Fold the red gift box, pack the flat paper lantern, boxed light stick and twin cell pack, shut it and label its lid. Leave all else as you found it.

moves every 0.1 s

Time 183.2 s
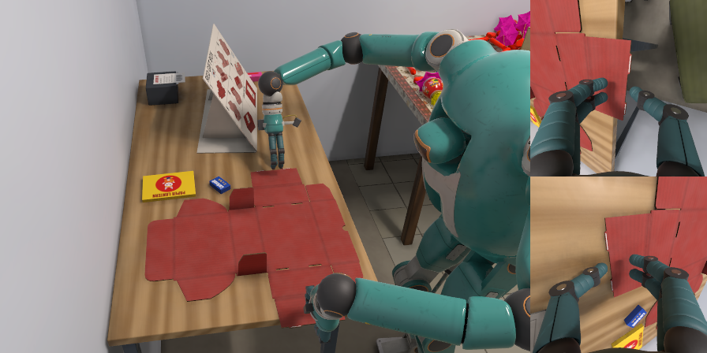C538 R508715546507588453512453413030t500476646i512523646m488523646e569653610 L527715412494588547513547413030t500524646i512477647m488477647e602655364

R500504499 L500505501
R500507498 L500509502
R501506497 L500507503
R501503496 L499502503
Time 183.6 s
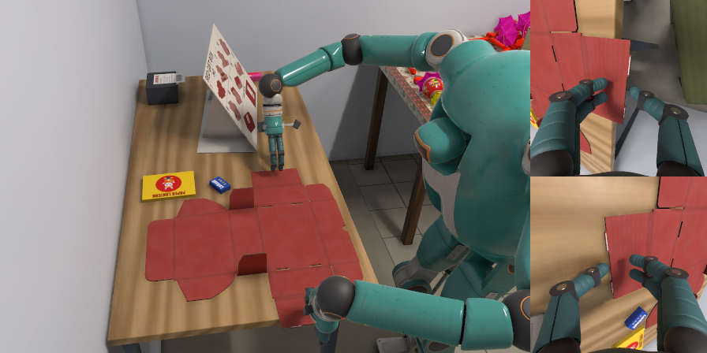C538 R508717546507588453512453413028t500477645i512523646m488523646e568654609 L527718413493588547513547413030t500524646i512477647m488477647e602656365

R502503494 L499500506
R502502491 L498500508
R502502488t500497501 L498499511
R502501487 L498498512
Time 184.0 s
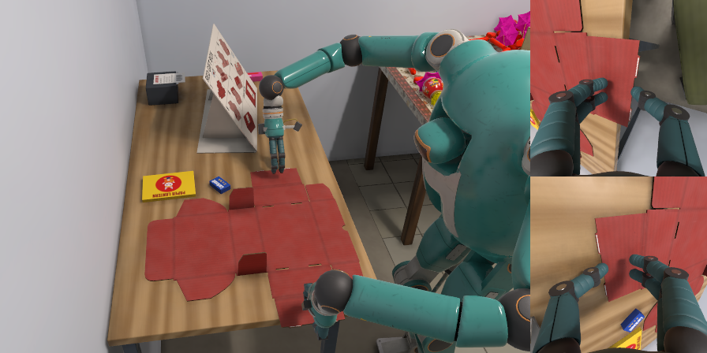C538 R509716543507589454512454412030t500475645i512523646m488523646e568654609 L526718416493588546513547413034t500528646i512477647m488477647e601657365

R502502489 L498498510
Lt500494499
Lt500491499
Rt500503500 Lt500489498
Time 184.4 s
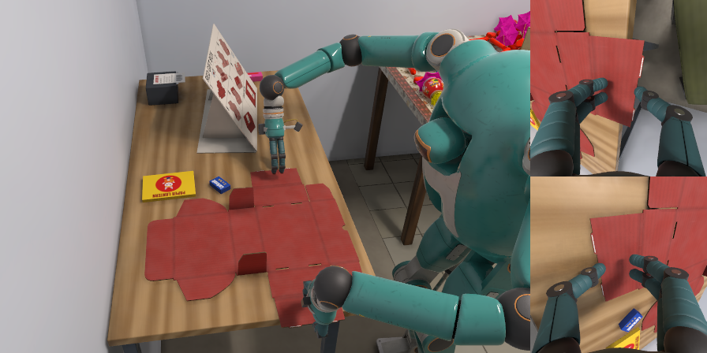C538 R509716542506589455512454412033t500473646i512523646m488523646e567654608 L526717417494589546513546412037t500531647i512477647m488477647e600656366

Lt500488498
Rt500504500 Lt500487498
R501504494t500505500 L499499505t500486497
R501501494 L499497506t500485497
R501498494t500506500 L499495507t500485497
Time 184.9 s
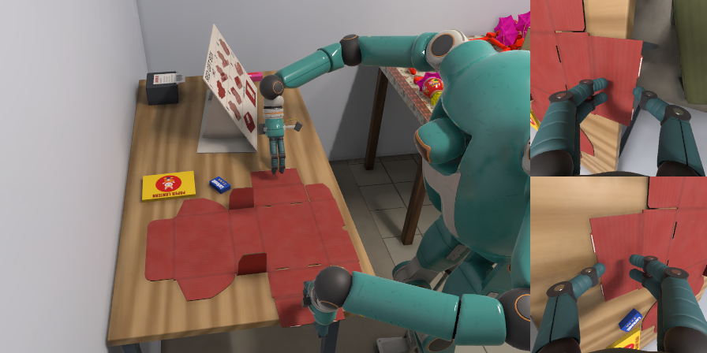C538 R509716542507589455512455412034t500472646i512523646m488523646e567654608 L526717416494589545513546412035t500529646i512477647m488477647e600656366

R501494493 L499493507t500484497
R501491493t500509499 L499490507t500484496
R501488492t500513498 L499489507t500485496
R501488492t500515497 L499490508t500486496
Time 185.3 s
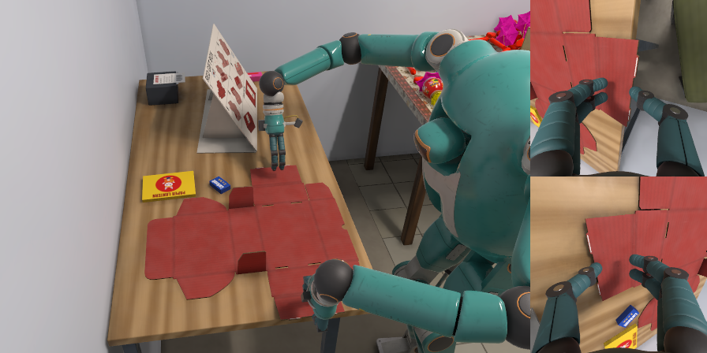C538 R509712541507589455512455412038t500467648i512523646m488523646e567653609 L526713417494589545513546412029t500523645i512477647m488477647e600655365

Rt500517496
Rt500518495
Rt500519495 Lt500489497
Rt500520495 Lt500490497
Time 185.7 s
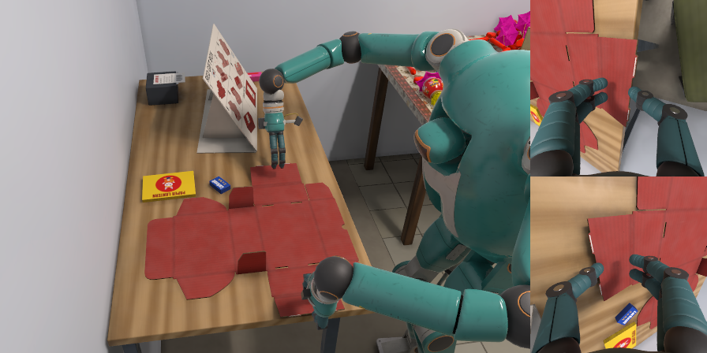C538 R509711542507589455512455412035t500470647i512523646m488523646e567652609 L526712417494589545513546412028t500522645i512477647m488477647e600654365

Rt500520494
R502496490t500521494 L499497508
R502490488t500521494 L499491510
R502486485t500521494 L499487512t500491498
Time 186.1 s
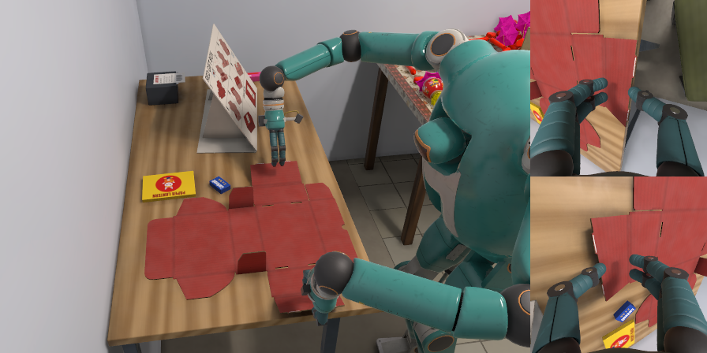C538 R509708541506589456512455411031t500475645i512523646m488523646e567651609 L526709418493589545513546412028t500522645i512477647m488477647e599653365

R502486482 L498487514
R503488480t500517495 L497489516t500492498
R503491479 L497490518t500494499
R503495480t500505499 L497493517t500498500
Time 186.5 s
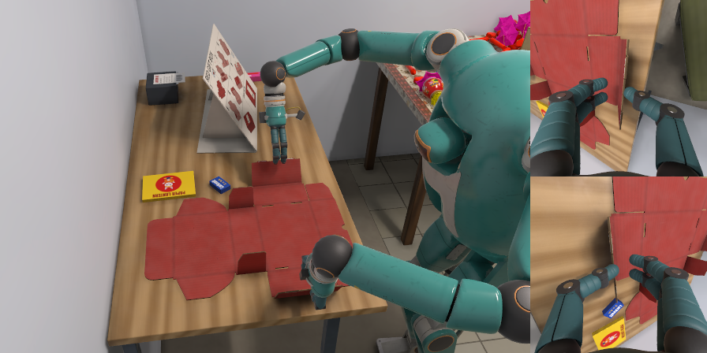C538 R510702535507589454512454412013t500492640i512523646m488523646e565649608 L525704424494588546513547413022t500516643i512477647m488477647e597652366

R502494482t500497502 L497493516t500501501
R501493489t500488504 L498493511t500503501
Rt500486504 L500497505t500506502
Rt500488503 Lt500506501
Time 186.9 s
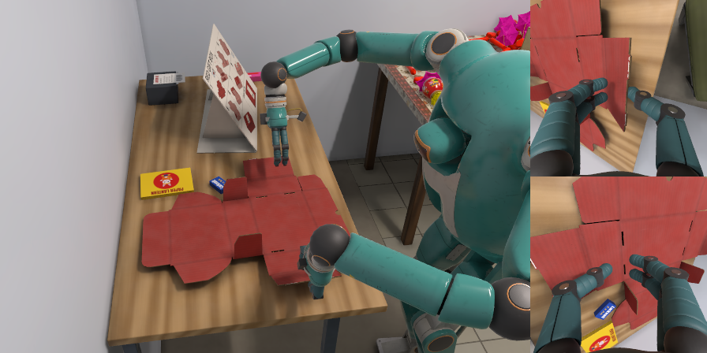C538 R510700531507588454512453413025t500481644i512523646m488523646e563649606 L525702428494588547512547413026t500520645i512477647m488477647e595652367

Rt500493502 Lt500506501
hold
Lt500503500
Lt500501500
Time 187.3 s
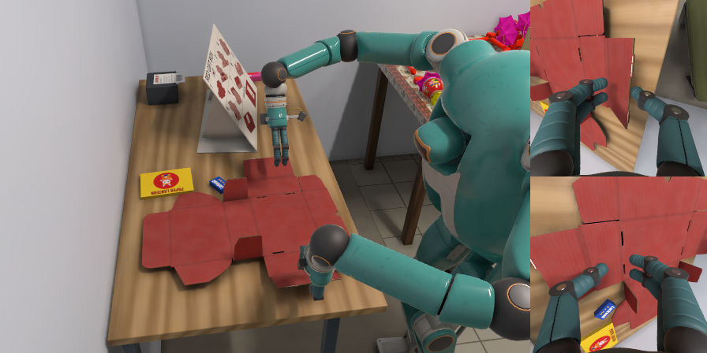C538 R510700531507588453512453413030t500476645i512523646m488523646e563649606 L524702428494588547512547413032t500526646i512477647m488477647e595652367

hold
hold
Lt500498500
R500501501 L501501499
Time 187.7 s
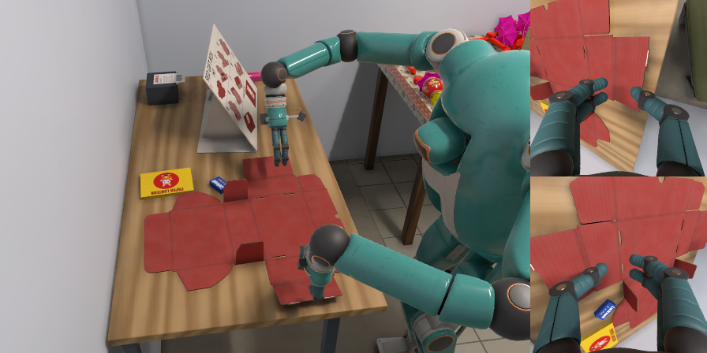C538 R510700531507588453512453413030t500476645i512523646m488523646e563649606 L524702428494588547512547413031t500525646i512477647m488477647e595652367

R497502508 L503504494500498500500
R494503517500499500500 L505508490500497500500e509498494
R491505528500498500500 L505514490500497500500e509500494
R488506536500498500500 L503518492500498500500
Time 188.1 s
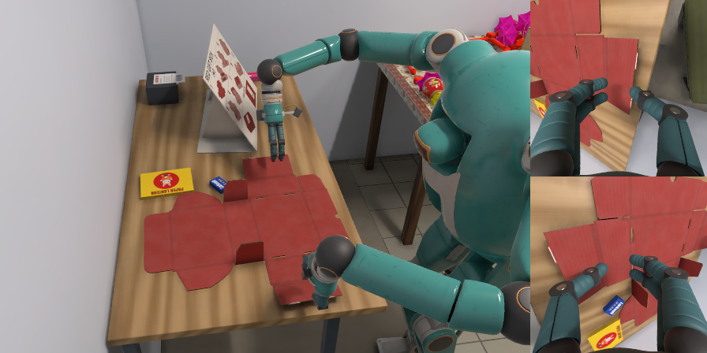C538 R507702540508588453514453413030t500476645i512523646m488523646e565649608 L526706424492588547516547413030t500524646i512477647m488477647e598652365

R487508539500498500500e504496505 L502520495
R488507536500498500500 L501517498
R490511528 L500511500
R494516519501499500500
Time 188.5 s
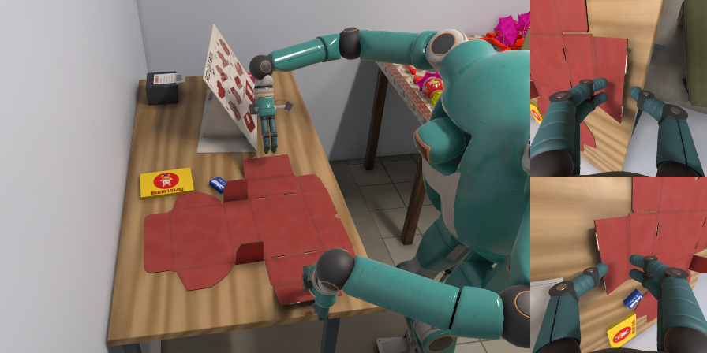C538 R502706554509588453516452414030t500476645i512523646m488523646e566649609 L526712423492588547516547413030t500524646i512477647m488477647e599655366

R497518510501499500500 L500501500
R500519503
R501513500
R500504500
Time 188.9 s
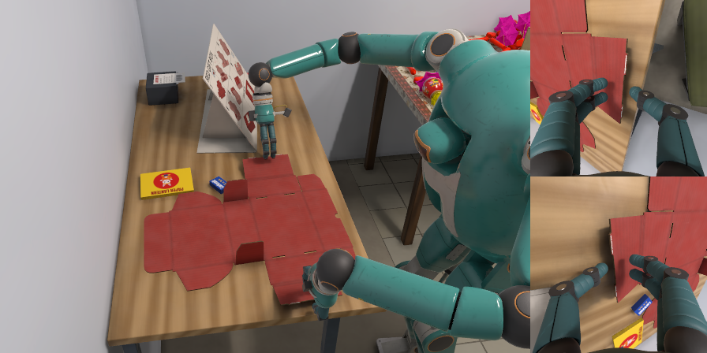C538 R502712555509588454517453413030t500476645i512523646m488523646e566652608 L526712423492588547516547413030t500524646i512477647m488477647e599655365

hold
hold
R501499496 L499500505
R501499492 L499500509
R501500491 L499500510
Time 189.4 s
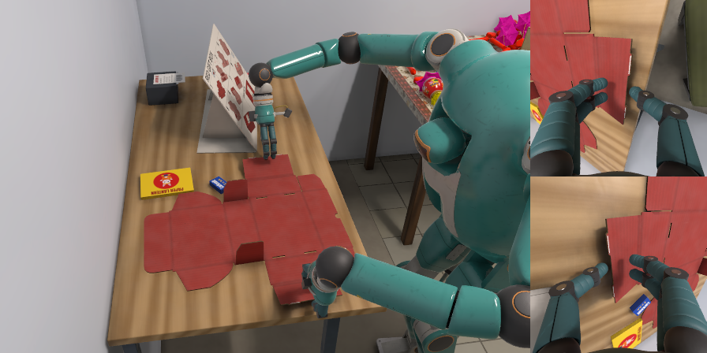C538 R502712554509588454516453413030t500476645i512523646m488523646e566652608 L526712425492588547516547413030t500524646i512477647m488477647e599655366

R501501492 L498501508
R501501494 L498501507
R501500494 L499501506
R501501495 L499500506t500496499
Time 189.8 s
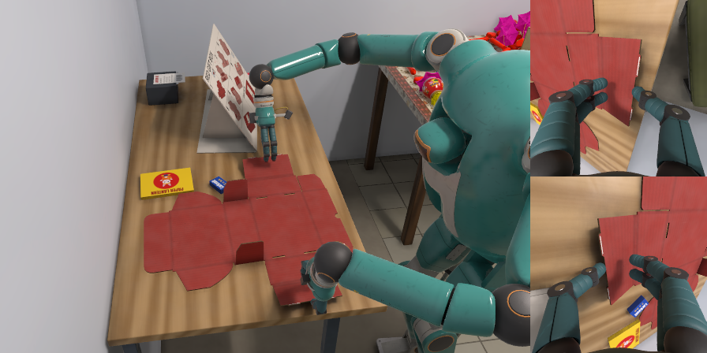C538 R503712552509589454516454413033t500473646i512523646m488523646e566652607 L526712427492588546517547413034t500528646i512477647m488477647e597655367

R501501496t500504499
Rt500504499 Lt500494499
L500500500t500496499
Rt500502500
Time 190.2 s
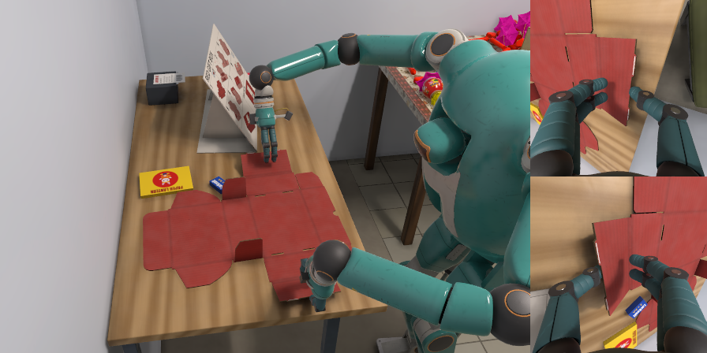C538 R503712551509588454516453413029t500476645i512523646m488523646e565653607 L525712428492588546516547413029t500523645i512477647m488477647e597656367

hold
R500500501
R499500508 L500500498t500499500
R497500517 L501500497t500500499
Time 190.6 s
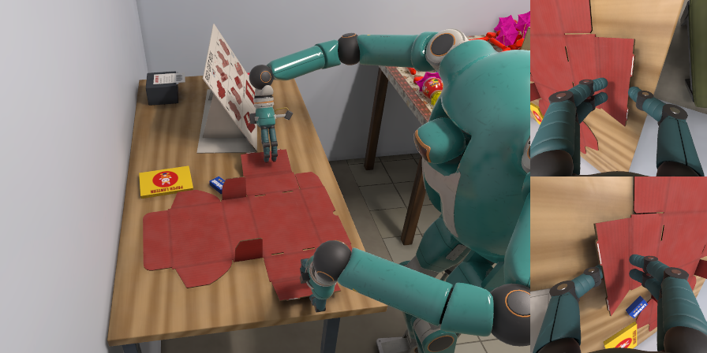C538 R503712552509588454516453413028t500477645i512523646m488523646e566652607 L526712428492588547516547413028t500522645i512477647m488477647e597656367

R497498517t500499500 L501500497t500501500
R498496511 L500500499t500502501
R499497504
R500499498t500499500
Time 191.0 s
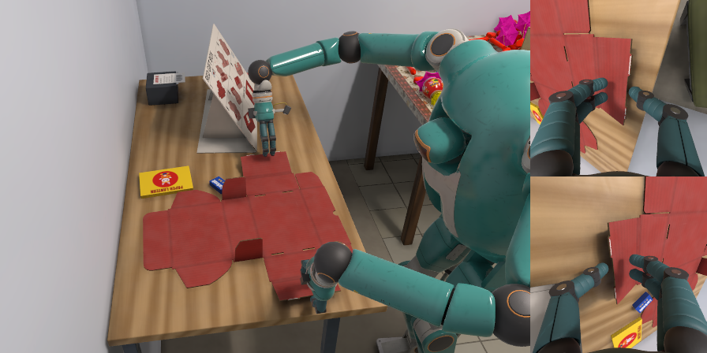C538 R502711557509588454517453413029t500477645i512523646m488523646e566652608 L526712427492588547516547413030t500524646i512477647m488477647e597656367

R501500495 L500500501
R501500494 L500500502
R501500494 L499500504
R501500494 L499500505
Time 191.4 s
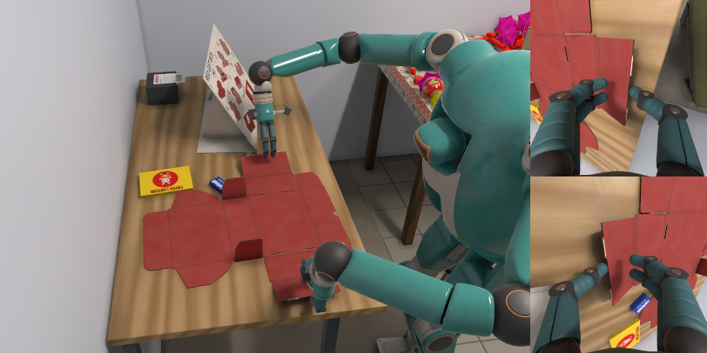C538 R502711555509588454516453413030t500476645i512523646m488523646e566652608 L526712428492588547516547413030t500524646i512477647m488477647e597656367

R501500494 L499499506
R501500493 L499499507
Rt500502500 Lt500498499
R500501498t500502500 Lt500497499
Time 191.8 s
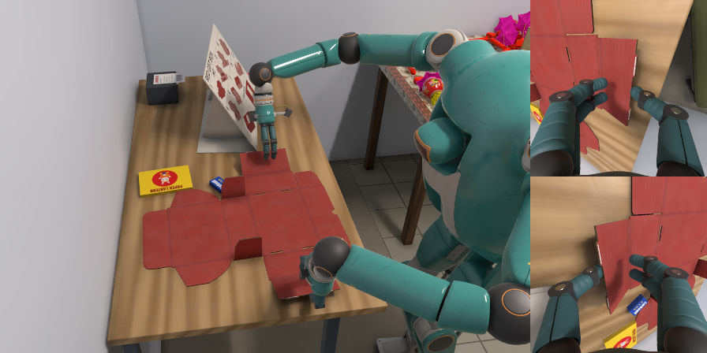C538 R502711552509588454516453413031t500475645i512523646m488523646e566652608 L525712430492588546516547413031t500525646i512477647m488477647e596656368

Rt500502500
hold
R501500499
R503501495 L500500495
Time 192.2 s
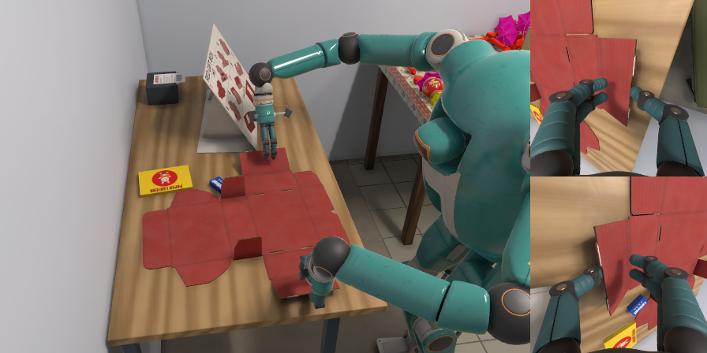C538 R503711552509588454517453413029t500476646i512523646m488523646e566652608 L525712430492588546516547413030t500524646i512477647m488477647e596656368

R505500490500501500500 L501500489
R508500485500502500500e501497503 L502500483500501500500
R510500482500502500500 L503500480500502500500t500501500
R510499481500502500500 L503500480500502500500
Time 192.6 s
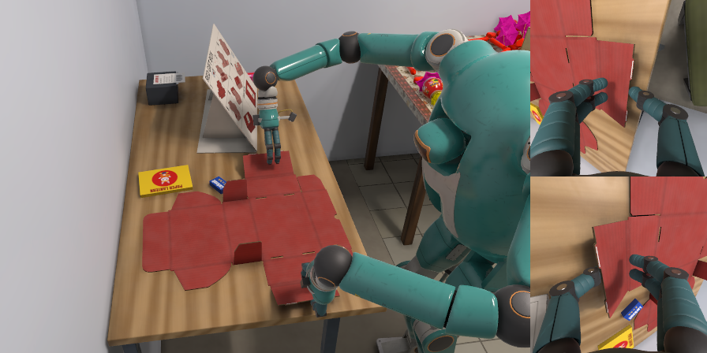C538 R506711546508588454515453413029t500477646i512523646m488523646e566652608 L526712424493588547515547413030t500524645i512477647m488477647e598655366

R510499482499502500500 L502500480500502500500
R509500484t500499500 L502501483500502500500
R507501486500501500500 L502500485500502500500
R504506491 L501500488
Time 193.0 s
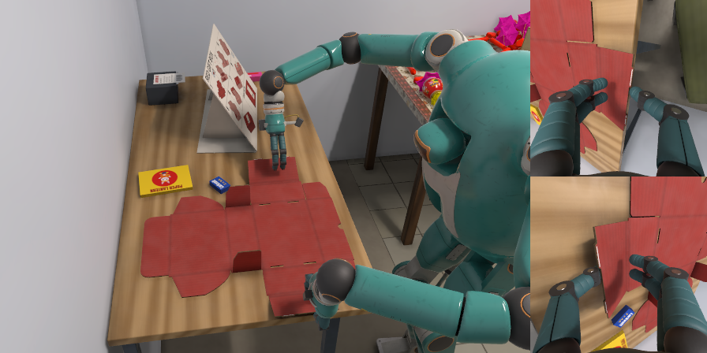C538 R510711539507588453513453413030t500476646i512523646m488523646e567652608 L527712416494588547512547413030t500524645i512477647m488477647e601654364

R502512497 L501501492
R501513501 L501500494
R500510502 L501498494
R499505505 L501498496
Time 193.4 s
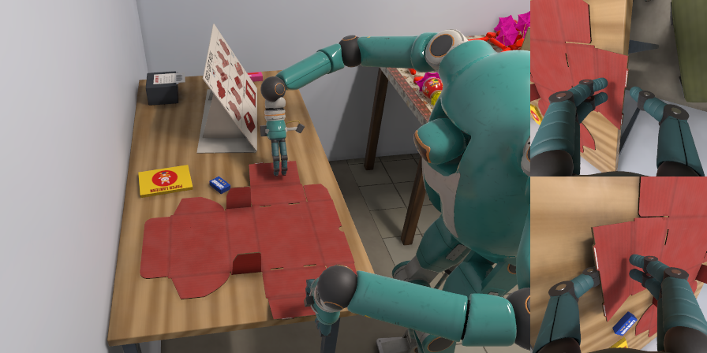C538 R510716539507588453512453413030t500475646i512523646m488523646e567655608 L527712413494588547512547413030t500524645i512477647m488477647e602654364

R498501508
R498499514
R498499519 L500500500
R498496516
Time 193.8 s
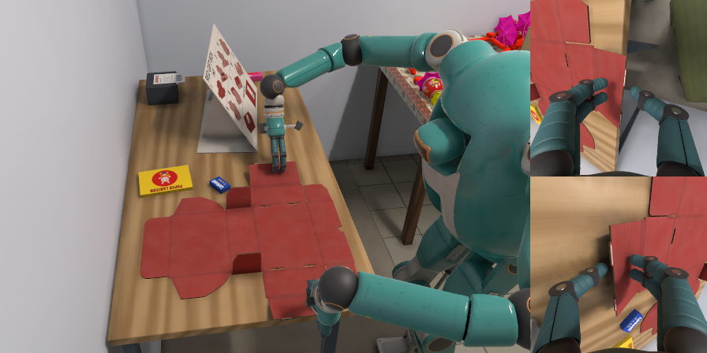C538 R509716544507588453512453413030t500475646i512523646m488523646e568654610 L527712413494588547512547413030t500524645i512477647m488477647e602653363

R499491509
R499487503
R499486499
R500491499
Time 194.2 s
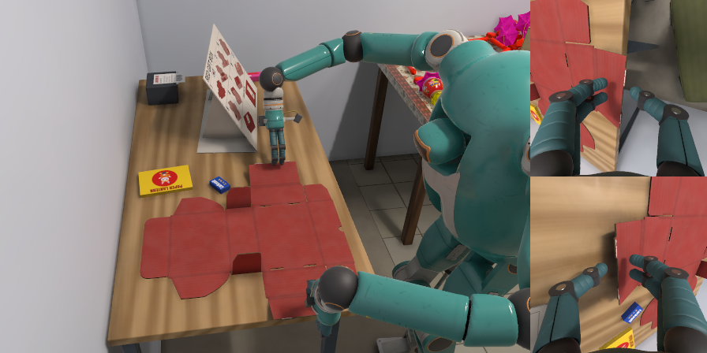C538 R509711546507588453513453413030t500475646i512523646m488523646e569652611 L527712413494588547512547413030t500524645i512477647m488477647e602653363

hold
hold
hold
R497497496500501500500 L491499501500501500500
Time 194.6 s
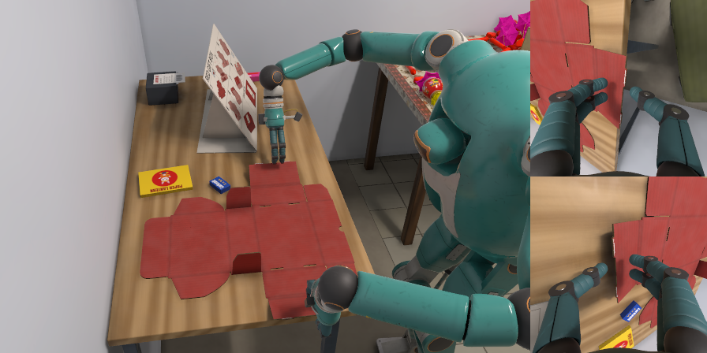C538 R509710546507588453512453413030t500475646i512523646m488523646e569651611 L527712413494588547512547413030t500524645i512477647m488477647e602653363

R494494492500502500500 L483498502500502500500
R495496491500502500500 L487499505
R499499492 L495501507
R501500492 L499500507
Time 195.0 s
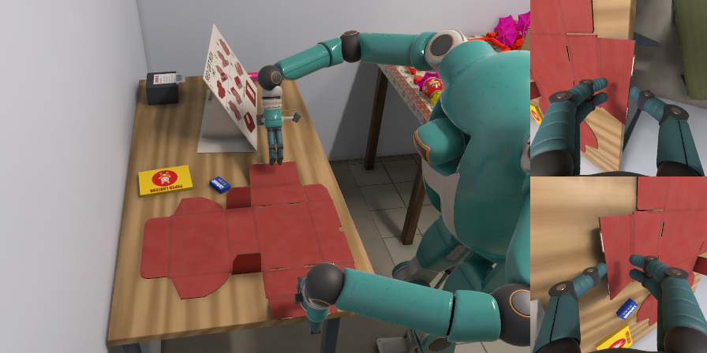C538 R507709543506588453510453412030t500475646i512523646m488523646e567651609 L522711415495588547511547413030t500524645i512477647m488477647e597655366

R501500493 L499499506
R501501494 L499501506
R501501495 L499502505
Rt500502500 L500501504t500499500
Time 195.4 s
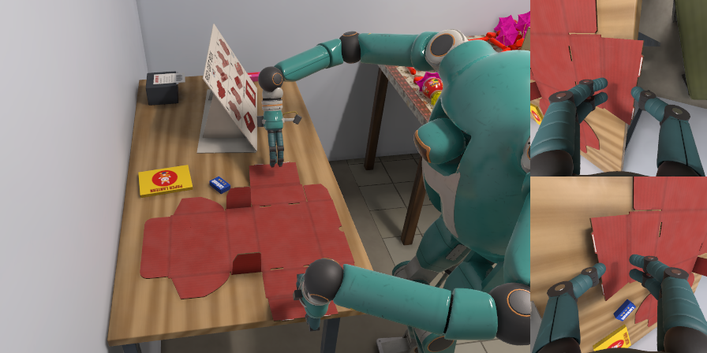C538 R508709541506588454510453412033t500473646i512523646m488523646e567652609 L522711417494588547511547412033t500527646i512477647m488477647e597655367

Lt500497500
R500501497t500505499
Lt500495500
Rt500506499 Lt500495499
R501501497 L499501504t500494499
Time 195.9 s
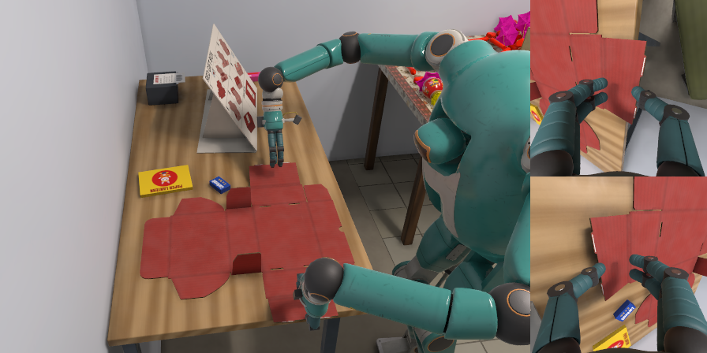C538 R508709541506589454510454412033t500473646i512523646m488523646e566652608 L522711417494588546511547412033t500527646i512477647m488477647e597655367

R501501496t500507498 L499501506t500493498
R501498494t500508498 L499497507
R501495493 L499492507t500491498e497494500
R501493492t500509498 L499489508t500490498
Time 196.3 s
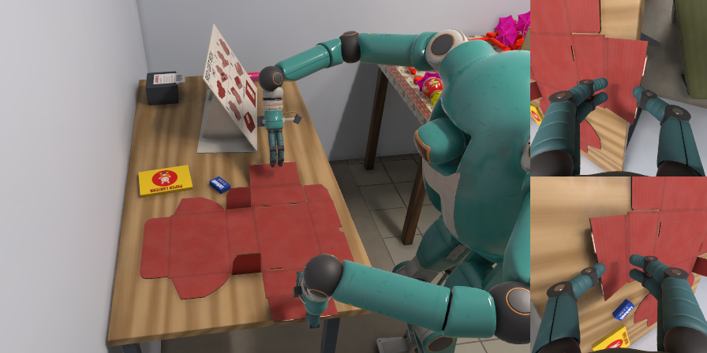C538 R508708540506589454510454412033t500473646i512523646m488523646e566651608 L522710418495589546511546412035t500529646i512477647m488477647e596654367

R501493491t500510498 L499488509t500489498
R501493490e497496499 L499488511t500489497
R501492489t500509498 L498489513t500488497
R501493487t500509498 L498490515
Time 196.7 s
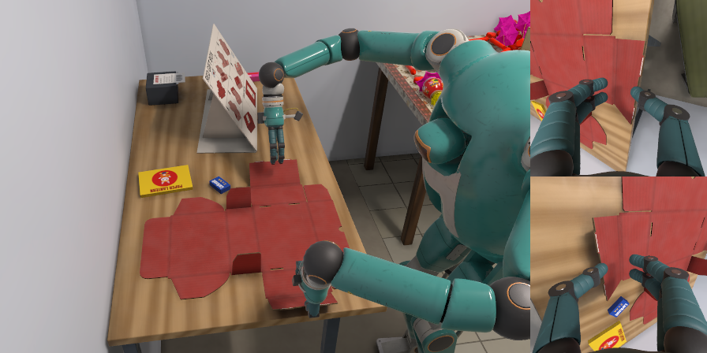C538 R508703538506589455510454412029t500477645i512523646m488523646e565649608 L522704420495589545511546412031t500525645i512477647m488477647e595651367

R501494485t500507499 L498492517t500490498
R501495483t500504500 L498495519
R501497483t500501501 L497497518t500496500
R501500489t500498501 L498500512t500500501
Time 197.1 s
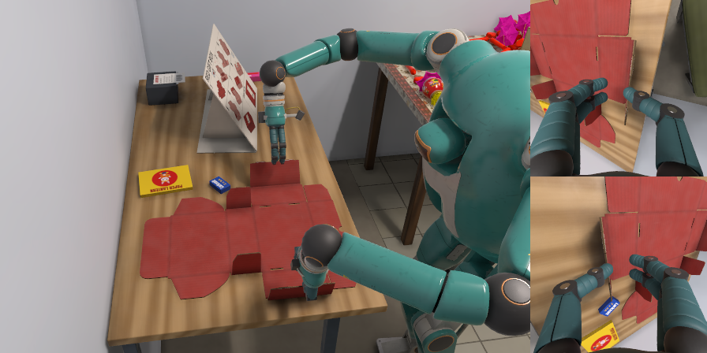C538 R509700532506589454510454412021t500484643i512523646m488523646e563649606 L521700426495589546511546412020t500514642i512477647m488477647e592650368

Rt500495502 Lt500504502
Rt500493502 Lt500507503
Rt500492503 Lt500509503
Rt500491503 Lt500510504
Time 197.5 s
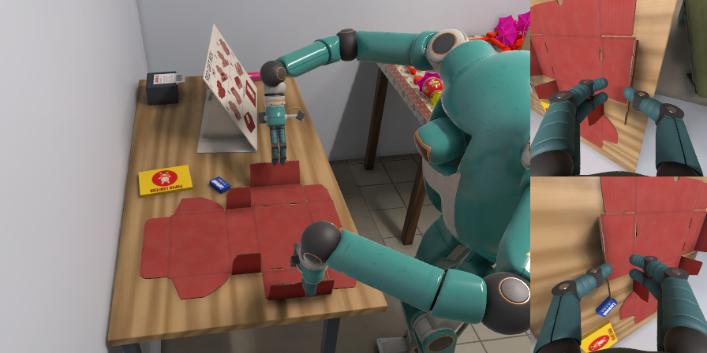C538 R509699531506588454510453412024t500482644i512523646m488523646e563649606 L521699427494588547511547412022t500516643i512477647m488477647e592651369

Rt500491503 Lt500511504
R499503499t500491503 L499504502t500511503
R500499498 L499500502t500511503
R501493497t500494502 L501494503
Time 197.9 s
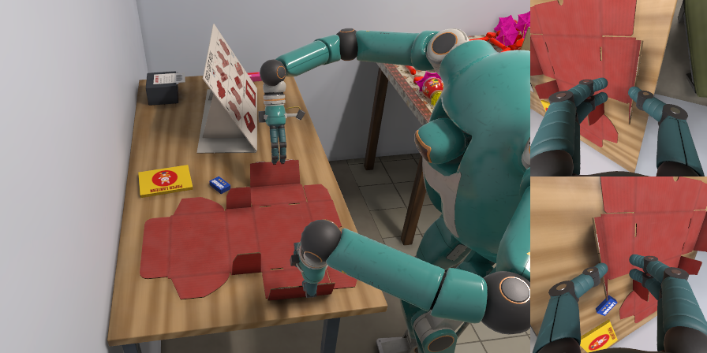C538 R509699531506589454510454412031t500474646i512523646m488523646e563648606 L521699427495588546511547412031t500525646i512477647m488477647e592650369

R506486497 L506487505t500506502
R515482498t500501499 L514482506t500499500
R531487499t500504499 L529487508t500496499
R544499499t500504499 L542498512t500495498
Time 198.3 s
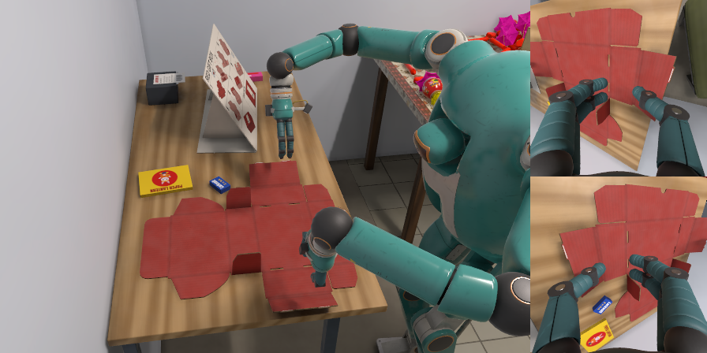C538 R516693530506588454510453412032t500473646i512523646m488523646e566645610 L528693430495588547510547412034t500528647i512477647m488477647e596647365

R547512498e523495521 L546512514
R544522497499500500500 L542523513
R533531497 L531531510t500499500
R521536498 L520536507e511511498
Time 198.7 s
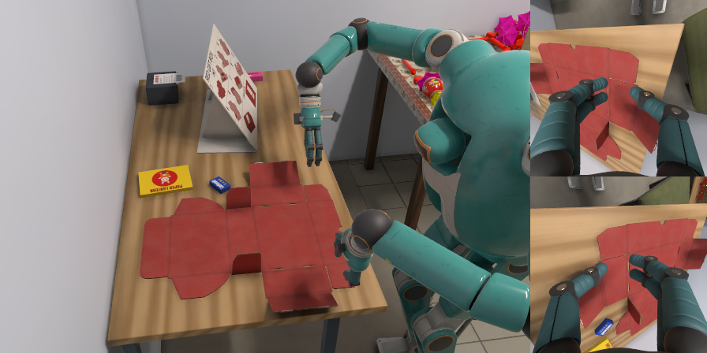C538 R535701529505588453510453412030t500476646i512523646m488523646e574645617 L545701435494588547511547412030t500524645i512477647m488477647e606649360

R508535498 L508536504
R501530499 L501530501
R499519500 L499518500
hold
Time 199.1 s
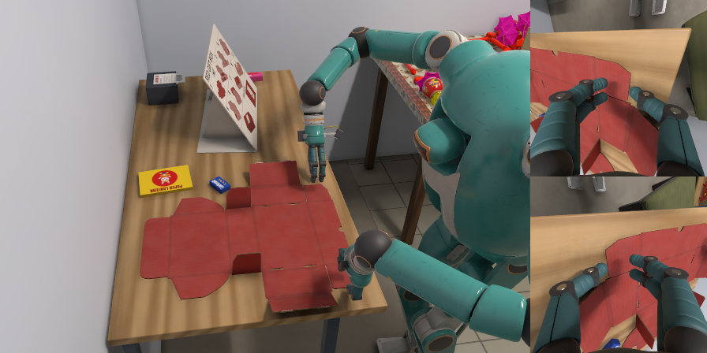C538 R537714528506588453510453413030t500476646i512523646m488523646e576651616 L547714436495588547511547413030t500524646i512477647m488477647e607654361

hold
hold
R500507500 L499507501
R499512500 L499512503
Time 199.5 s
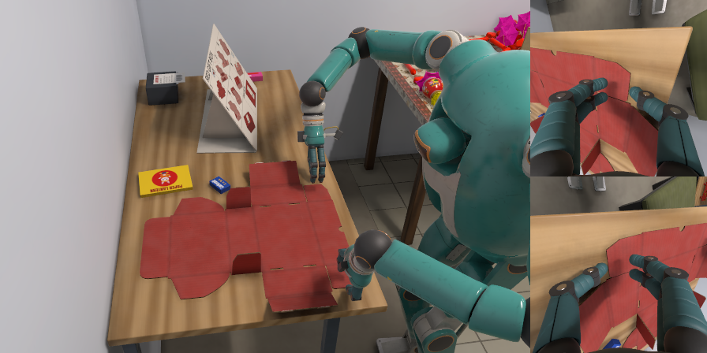C538 R536715528506588453510453412030t500476646i512523646m488523646e576652616 L547715437495588547511547412030t500524646i512477647m488477647e607655362

R500509498 L499510504
R501503496 L499504505
R501502494 L500503506
R501502492 L500502508t500503501
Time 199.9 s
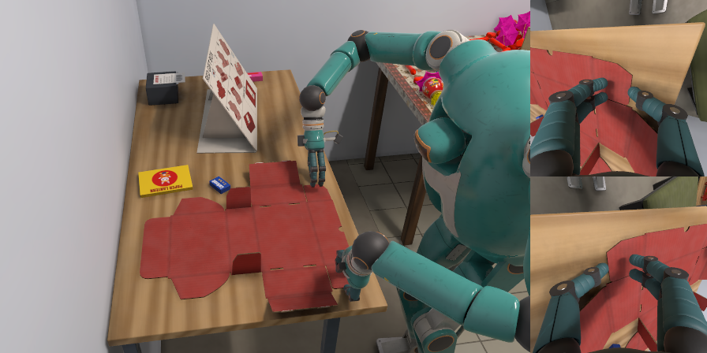C538 R537717527506588453510453412028t500477645i512523646m488523646e575654615 L546717438495588547511547412028t500522645i512477647m488477647e606657363

R501501489t500498500 L499502512
R502500487 L498501514t500504501
R501498489 L499499511
R501496492 L500497508
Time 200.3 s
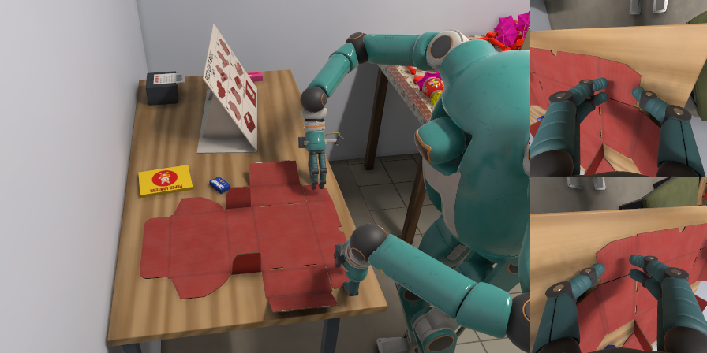C538 R537716524505589454510454412035t500471646i512523646m488523646e573655613 L546716442495589545511546412035t500529646i512477647m488477647e604657364

R501492494t500505500 L500493507
R501487494t500508499 L500489506t500494500
R501484494t500510499 L499485506t500491499
R501483493t500512498 L499483507t500488499
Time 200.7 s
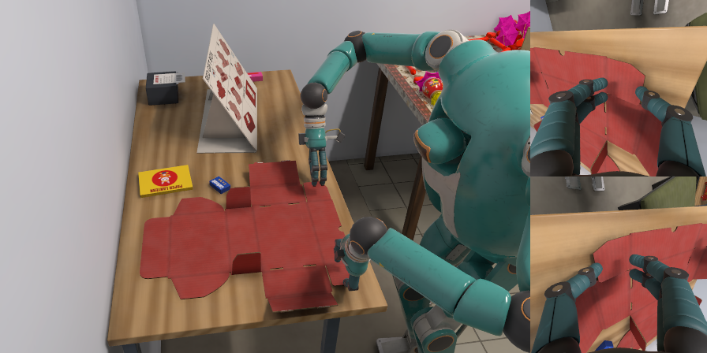C538 R537711523506589454510454412037t500468647i512523646m488523646e572653613 L546712443495589546511546412039t500533647i512477647m488477647e603656364

R501483490499500500500t500513498 L499483510501501500500t500486498
R501484487501500500500t500514497 L499483513499501500500t500485497
R502486483506500500500t500515497 L498486518494500499500t500484497
R502489479512499501500t500514497 L497489521488500498500t500484497
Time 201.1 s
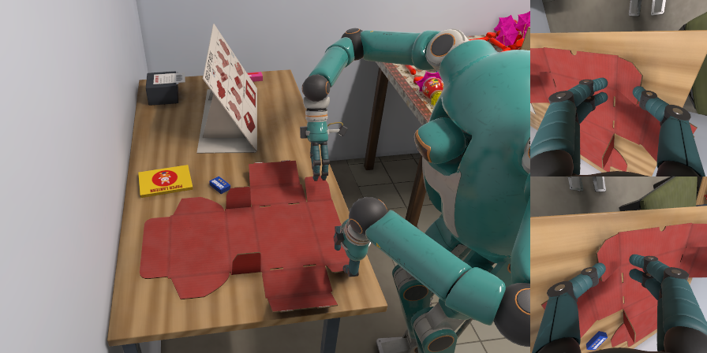C538 R537704519505591460510459409031t500474646i512523646m488523646e567650610 L546704446496592540511540409034t500528646i512477647m488477647e597653366

R503494475518499502500t500512497 L497494525483501498500t500485497
R503498474522500502500 L497498527479501498500t500488497
R502501475523501502500t500503500 L496502527478500497500
R502503478522500503500t500498502e468494444 L496504524479500497500t500499500
